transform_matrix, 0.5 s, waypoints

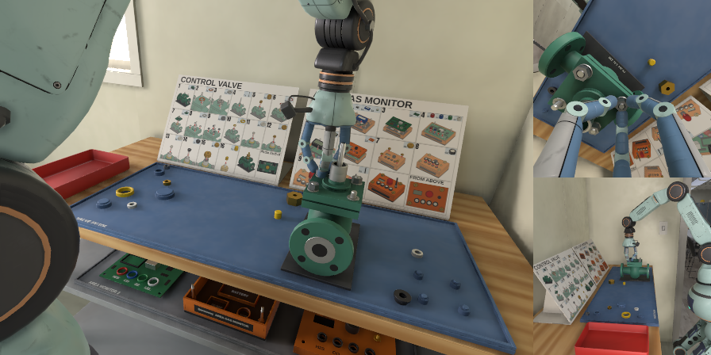R 446 -163 1023, 0 0 -100, 97 25 0, 15, tips 0 -17 147, 14 8 147, -13 7 147. Base. Camera -106 -242 1238, 86 30 -41, 36 -93 6
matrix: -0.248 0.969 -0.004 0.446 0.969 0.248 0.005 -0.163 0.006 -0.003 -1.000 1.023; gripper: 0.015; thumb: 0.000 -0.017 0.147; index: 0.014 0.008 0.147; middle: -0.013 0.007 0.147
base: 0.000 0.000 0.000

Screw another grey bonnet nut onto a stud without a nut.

matrix: 0.607 0.794 -0.001 0.445 0.794 -0.607 0.007 -0.163 0.005 -0.005 -1.000 1.023; gripper: 0.000; thumb: 0.000 -0.004 0.142; index: 0.003 0.002 0.140; middle: -0.002 0.001 0.140
